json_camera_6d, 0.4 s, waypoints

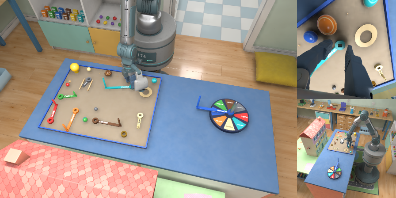R -84 -76 1212, 7 62 78, 53 64 -55, 40. Base. Camera 1009, -1 -56 -83
{"arm": {"position": [-0.084, -0.076, 1.212], "rotation": [0.845, -0.452, 0.286, 0.531, 0.642, -0.552], "gripper": 0.040}, "base": [0.000, 0.000, 0.000]}

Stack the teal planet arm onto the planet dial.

{"arm": {"position": [-0.084, -0.063, 1.233], "rotation": [0.845, -0.453, 0.285, 0.531, 0.643, -0.552], "gripper": 0.040}, "base": [0.000, 0.000, 0.000]}
